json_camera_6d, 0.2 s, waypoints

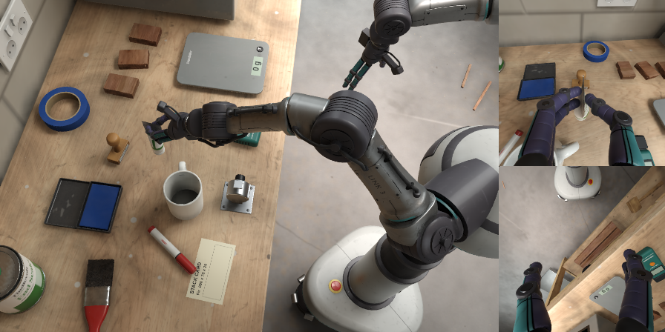R 242 -189 959, -4 44 90, -80 53 -29, 83, tips 0 -50 96, 8 49 97, -8 49 97. L -187 -75 905, -79 1 61, 33 -83 45, 3, tips 0 8 95, 8 -6 97, -8 -6 97. Camera 1848, 4 -44 -90
{"right": {"position": [0.242, -0.189, 0.959], "rotation": [0.604, 0.727, -0.327, -0.796, 0.529, -0.293], "gripper": 0.083, "thumb": [0.000, -0.050, 0.096], "index": [0.008, 0.049, 0.097], "middle": [-0.008, 0.049, 0.097]}, "left": {"position": [-0.187, -0.075, 0.905], "rotation": [-0.512, -0.556, -0.655, 0.332, -0.831, 0.446], "gripper": 0.003, "thumb": [0.000, 0.008, 0.095], "index": [0.008, -0.006, 0.097], "middle": [-0.008, -0.006, 0.097]}}

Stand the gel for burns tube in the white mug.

{"right": {"position": [0.242, -0.189, 0.959], "rotation": [0.604, 0.727, -0.326, -0.796, 0.530, -0.293], "gripper": 0.083, "thumb": [0.000, -0.050, 0.096], "index": [0.008, 0.049, 0.097], "middle": [-0.008, 0.049, 0.097]}, "left": {"position": [-0.168, -0.046, 0.865], "rotation": [-0.461, -0.645, -0.609, 0.490, -0.758, 0.431], "gripper": 0.000, "thumb": [0.000, -0.007, 0.087], "index": [0.008, 0.006, 0.091], "middle": [-0.008, 0.007, 0.090]}}
